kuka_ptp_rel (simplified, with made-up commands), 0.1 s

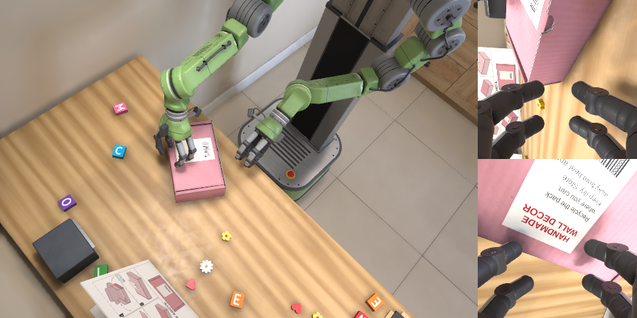R joints -9 36 29 29 38 -94 -56, 707 -59 96, 24 20 -95, -6 98 19, 55, tips 19 -38 145, 18 32 147, -18 31 146, -18 -31 146. L joints -27 -37 53 74 -29 -50 63, 549 85 74, 87 6 -50, -50 -4 -87, 24, tips 19 20 147, 18 -20 146, -18 -20 146, -18 20 147. Torso joints 753. Base. Camera 1036 357 1140, -39 -24 -89, -71 70 13

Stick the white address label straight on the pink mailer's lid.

R: PTP_REL {A1 -0.16, A2 -0.51, A3 0.84, A4 0.26, A5 0.21, A6 -0.70, A7 0.56}
R: GRIP(80.5)
R: SET_thumb({thumb_x -0.5, thumb_y 1.5, thumb_z 0.8})
L: PTP_REL {A1 0.01, A2 -0.07, A3 0.01, A4 0.07, A5 -0.01, A6 0.03, A7 0.00}
L: GRIP(23.6)
